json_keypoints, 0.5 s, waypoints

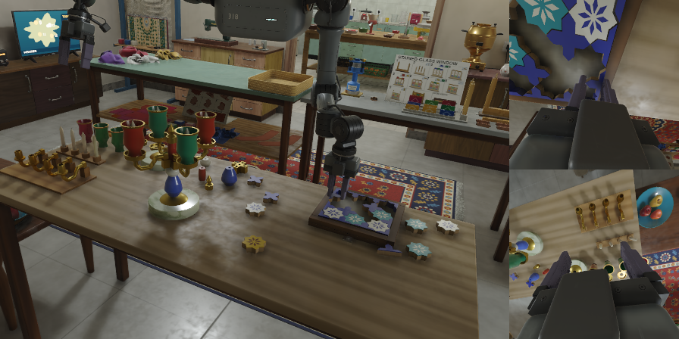R 404 -473 357, 31 -3 -95, -19 -98 -3, 94. L 308 375 45, 0 0 -100, -12 -99 0, 30. Base. Camera 1406 461 605, -86 -28 -42, -33 94 6
{"right": {"points": [367.5, -469.0, 471.5, 415.3, -417.0, 359.0, 393.7, -528.9, 355.8]}, "left": {"points": [307.2, 374.9, 165.3, 304.6, 350.0, 45.4, 310.5, 399.2, 45.2]}, "base": [0.0, 0.0, 0.000]}

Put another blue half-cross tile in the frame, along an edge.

{"right": {"points": [369.0, -469.0, 472.2, 414.8, -416.8, 358.9, 393.7, -528.8, 356.1]}, "left": {"points": [307.0, 374.5, 158.8, 303.8, 342.7, 38.8, 311.3, 406.8, 38.9]}, "base": [0.0, 0.0, -0.001]}
